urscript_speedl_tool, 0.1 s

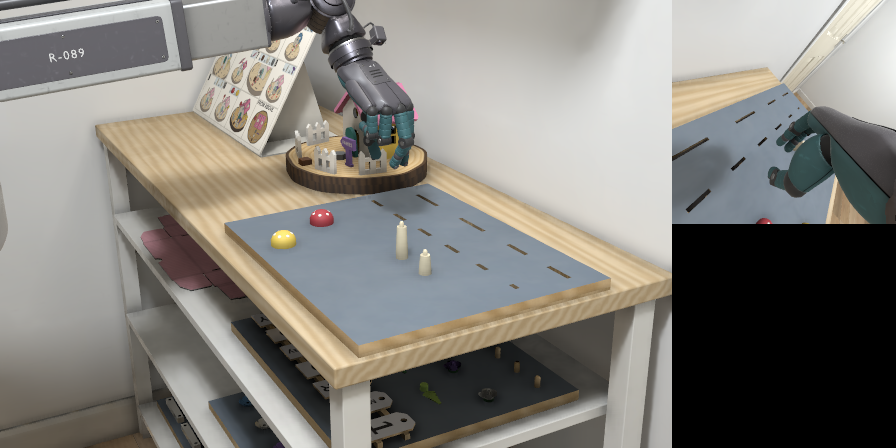R 63 381 1269, -2 100 3, 66 4 -75, 32, tips 15 24 122, 23 71 123, 6 71 123, -8 31 79, -19 32 71. Base. Camera 505, -1 36 93, 100 3 0

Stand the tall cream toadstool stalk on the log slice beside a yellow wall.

speedl(in_tool([-0.148, 0.173, 0.018, -0.07, 0.00, -0.52]), a=5)
rq_move(168)
set_thumb([0.000, 0.000, 0.000])
set_index([0.000, 0.000, 0.000])
set_middle([0.000, 0.000, 0.000])
set_ring([0.000, 0.000, 0.000])
set_little([0.000, 0.000, 0.000])
set_base([0.000, 0.000, 0.00])
